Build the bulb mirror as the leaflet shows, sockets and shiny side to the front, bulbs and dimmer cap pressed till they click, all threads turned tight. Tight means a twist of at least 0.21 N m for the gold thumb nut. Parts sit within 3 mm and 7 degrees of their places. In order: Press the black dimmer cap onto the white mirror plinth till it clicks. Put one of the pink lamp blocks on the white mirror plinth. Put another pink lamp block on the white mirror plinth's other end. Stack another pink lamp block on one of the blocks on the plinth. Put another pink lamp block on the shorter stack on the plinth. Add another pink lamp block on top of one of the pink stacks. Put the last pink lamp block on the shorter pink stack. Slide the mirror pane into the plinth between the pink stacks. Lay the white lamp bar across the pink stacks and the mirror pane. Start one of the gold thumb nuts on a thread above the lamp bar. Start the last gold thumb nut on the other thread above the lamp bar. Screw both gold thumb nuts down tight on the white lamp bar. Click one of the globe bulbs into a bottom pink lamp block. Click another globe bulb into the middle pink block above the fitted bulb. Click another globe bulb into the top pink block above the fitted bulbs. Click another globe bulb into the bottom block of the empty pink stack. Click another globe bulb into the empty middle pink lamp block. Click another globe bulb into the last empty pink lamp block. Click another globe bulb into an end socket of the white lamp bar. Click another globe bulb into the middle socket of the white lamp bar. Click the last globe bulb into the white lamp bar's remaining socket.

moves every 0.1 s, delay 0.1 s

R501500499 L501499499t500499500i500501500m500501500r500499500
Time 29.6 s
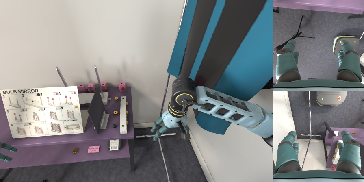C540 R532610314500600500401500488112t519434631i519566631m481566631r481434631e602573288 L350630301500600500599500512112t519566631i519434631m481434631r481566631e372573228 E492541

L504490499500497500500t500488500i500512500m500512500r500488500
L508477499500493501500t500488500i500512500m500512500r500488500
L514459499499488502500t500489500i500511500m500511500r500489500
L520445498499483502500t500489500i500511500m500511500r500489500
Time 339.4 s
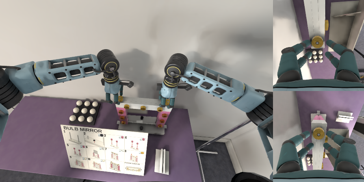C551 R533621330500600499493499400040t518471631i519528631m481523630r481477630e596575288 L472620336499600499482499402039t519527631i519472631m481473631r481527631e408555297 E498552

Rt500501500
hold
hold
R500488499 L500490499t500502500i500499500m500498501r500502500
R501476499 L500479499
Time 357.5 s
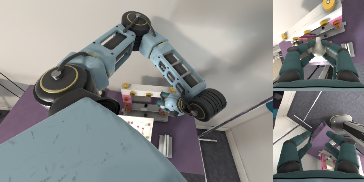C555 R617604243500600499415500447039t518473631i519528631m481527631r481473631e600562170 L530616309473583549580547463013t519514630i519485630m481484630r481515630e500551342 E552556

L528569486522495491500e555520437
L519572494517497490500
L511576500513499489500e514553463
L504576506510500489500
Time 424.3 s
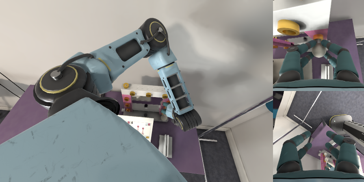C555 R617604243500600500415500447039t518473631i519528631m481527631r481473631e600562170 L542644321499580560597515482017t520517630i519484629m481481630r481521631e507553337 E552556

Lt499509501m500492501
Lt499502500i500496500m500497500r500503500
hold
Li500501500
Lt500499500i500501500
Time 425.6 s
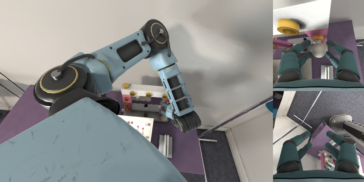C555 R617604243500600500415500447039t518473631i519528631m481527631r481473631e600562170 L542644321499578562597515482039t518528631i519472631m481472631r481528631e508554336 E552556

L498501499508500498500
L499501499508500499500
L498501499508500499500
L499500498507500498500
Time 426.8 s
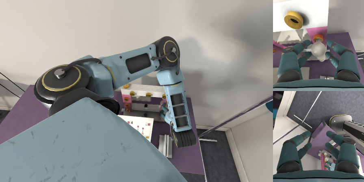C555 R617604243500600500415500447039t518473631i519528631m481527631r481473631e600562170 L542645320503559581598513487039t518528631i519472631m481472631r481528631e516561327 E552556

L498501499508500498500
L498501499508500498500
L498501499507500498500
L499501499507500498500
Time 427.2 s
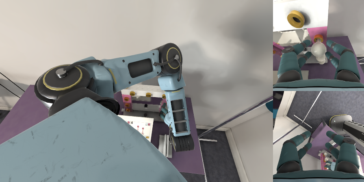C555 R617604243500600500415500447039t518473631i519528631m481527631r481473631e600562170 L542645320504550586599512488039t518528631i519472631m481472631r481528631e518564323 E552556

L499501499507500498500
L499500499508501498500
L499500500508501498500
L498500499507501499500
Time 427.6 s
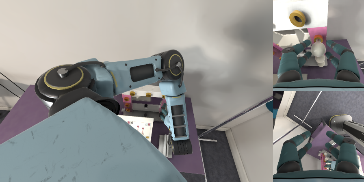C555 R617604243500600500415500447039t518473631i519528631m481527631r481473631e600562170 L542645320506542590599511489039t518528631i519472631m481472631r481528631e520566320 E552556

L498500500504500499500
hold
hold
Lt500495500i500505500m500505500r500495500
hold
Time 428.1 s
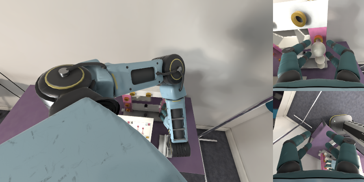C555 R617604243500600500415500447039t518473631i519528631m481527631r481473631e600562170 L542645320507538592599510489039t518528631i519472631m481472631r481528631e520568318 E552556

Lt500494500i500505500m500505500r500495500
Lt500494500i500505500m500505500r500495500
Lt500494500i500505500m500505500r500495500
Lt500494500i500505500m500505500r500495500
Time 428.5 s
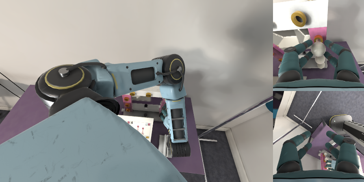C555 R617604243500600500415500447039t518473631i519528631m481527631r481473631e600562170 L542645320507538592599510489027t518521631i519478631m481478631r481522631e520568318 E552556

Lt500494500i500505500m500505500r500495500
Lt500497500i500506500m500505500r500495500
Lt500500499i500501500m500499500r500495500
Lt500496499i500503499m500503499r500497499
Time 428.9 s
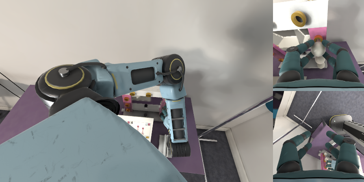C555 R617604243500600500415500447039t518473631i519528631m481527631r481473631e600562170 L542645320507538592599510489017t518516632i519482632m481482631r481517631e520568318 E552556

Lt500492497i500509496m500509497r500492497
Lt500490497i500514495m500514495r500489496
Lr500490496
hold
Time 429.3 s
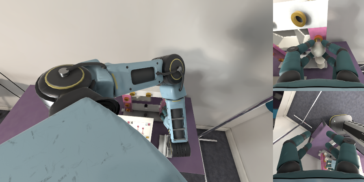C555 R617604243500600500415500447039t518473631i519528631m481527631r481473631e600562170 L542645320507538592599510489015t519514631i519483631m481483631r481515631e520568318 E552556

Li500511496m500511496r500490496
hold
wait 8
L498499496499500500500
L498498492498500500500
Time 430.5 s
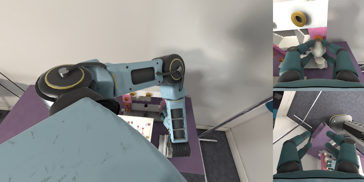C555 R617604243500600500415500447039t518473631i519528631m481527631r481473631e600562170 L542645320507538592599510489013t519514631i519484631m481484631r481515631e520568318 E552556

L498497490497500500500
L498497490496500501500
L498498491495500501500
L498498492495500501500
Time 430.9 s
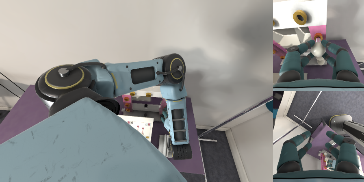C555 R617604243500600500415500447039t518473631i519528631m481527631r481473631e600562170 L542644316506542591599511488013t519514631i519484631m481484631r481515631e521568317 E552556

L498498494496500500500
L498499497
hold
hold
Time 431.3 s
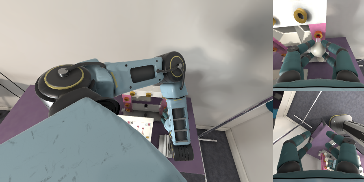C555 R617604243500600500415500447039t518473631i519528631m481527631r481473631e600562170 L542644314506545589599510488013t519514631i519484631m481484631r481515631e521567318 E552556

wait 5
L499499506
L500499511499500500500
L500499513
L500500511
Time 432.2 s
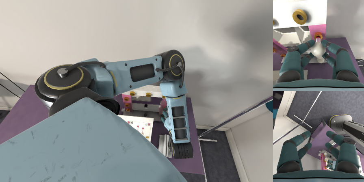C555 R617604243500600500415500447039t518473631i519528631m481527631r481473631e600562170 L542644316506546589599510488013t519514631i519484631m481484631r481515631e520566319 E552556

L499500507
hold
hold
hold
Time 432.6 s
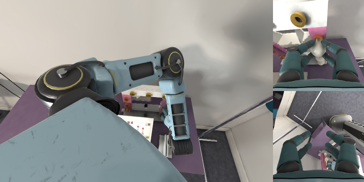C555 R617604243500600500415500447039t518473631i519528631m481527631r481473631e600562170 L542644319506546588599510488013t519514631i519484631m481484631r481515631e519565321 E552556

L499499503t499491496i501514494m501514494r501488495
L499499507t499485493i501523489m501522489r501479490
L500500509t499483492i501526487m501526487r501476488
L500500510i501526487r501476488
L500501510t499481491i501529484m501529485r501473485
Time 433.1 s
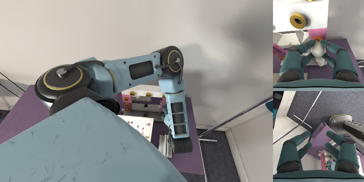C555 R617604243500600500415500447039t518473631i519528631m481527631r481473631e600562170 L542644320506546588599510488012t519513630i519485631m481485630r481514630e519564322 E552556

L500501513t499479490i501532482m501532482r501470483
L500502515t499477488i501534479m501534479r501467480
L500503517t500477488
Lm500534480
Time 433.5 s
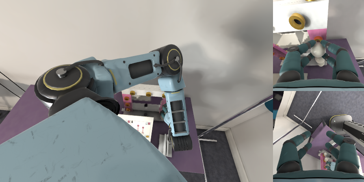C555 R618604244500600500415500447039t518473631i519528631m481527631r481473631e600562173 L543644323506547588599510488010t519512630i519486630m481485630r481513630e519564325 E552556

L500502516
hold
hold
L500501511
L499501506
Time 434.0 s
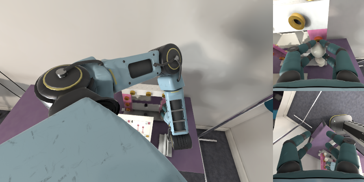C555 R617604245500600500415500447039t518473631i519528631m481527631r481473631e600562174 L543645324506547588599510487007t520510629i519487630m481485630r481514630e518564326 E552556

L499500502
L498500498
hold
hold
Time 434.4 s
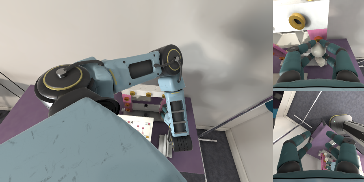C555 R617604244500600500415499447039t518473631i519528631m481527631r481473631e600562172 L542644321506547588599510488007t521510629i519486630m481486630r481514630e519564323 E552556

L498500499
hold
Lt498485492i500526486m500526486r500474486
Lt498486493i500525487m500525488r500475487
